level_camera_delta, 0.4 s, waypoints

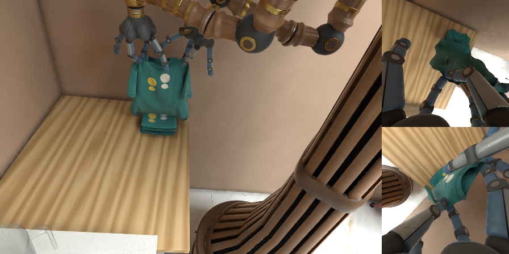R 24 431 938, -34 93 11, -2 -12 99, 0, tips 0 -6 182, 116 0 177, 0 13 183, -123 0 175. L -150 439 931, 4 99 15, 42 -16 90, 0, tips 0 11 175, 115 0 177, -1 -8 173, -116 0 177. Camera 827, 7 63 77, 99 -12 0

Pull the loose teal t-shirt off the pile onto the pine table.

R497425461491499500500t500520490i500500500m500473484r494500496 L500424460518500500501t500495497i500500500m500507496r500500500
